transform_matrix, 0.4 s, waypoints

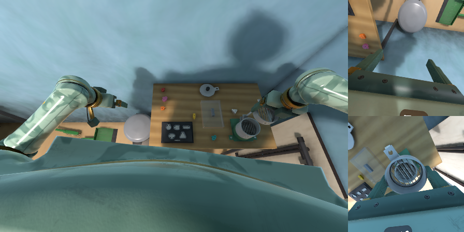R 375 -342 184, 9 -3 -100, -24 -97 1, 89. L 352 308 163, 33 -1 -94, 0 100 -1, 110. Base. Camera 113 7 669, 39 5 -92, 12 -99 0
right matrix: 0.966 -0.244 0.087 0.375 -0.242 -0.970 -0.028 -0.342 0.091 0.006 -0.996 0.184; gripper: 0.089
left matrix: -0.943 0.000 0.331 0.352 -0.003 1.000 -0.008 0.308 -0.331 -0.008 -0.943 0.163; gripper: 0.110
base: 0.000 0.000 0.000

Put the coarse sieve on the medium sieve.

right matrix: 0.967 -0.241 0.081 0.347 -0.240 -0.970 -0.022 -0.328 0.084 0.002 -0.996 0.162; gripper: 0.079
left matrix: -0.943 0.000 0.332 0.353 -0.003 1.000 -0.008 0.309 -0.332 -0.008 -0.943 0.163
